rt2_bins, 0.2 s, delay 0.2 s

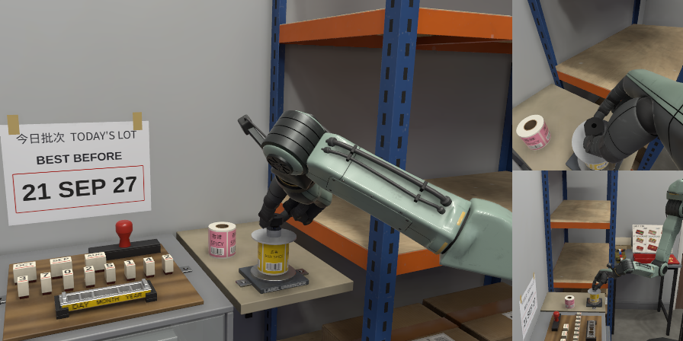R 504 386 1003, 51 33 -79, 56 -83 1, 15, tips 20 34 149, 20 81 150, 9 54 76, -14 52 67. Base. Camera -319 548 1270, 97 -14 -21, -14 -99 2

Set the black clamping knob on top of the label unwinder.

0 128 128 128 117 132 151 217 128 127 128 128 128 128 128 128 128 128 128 128 128 128 128
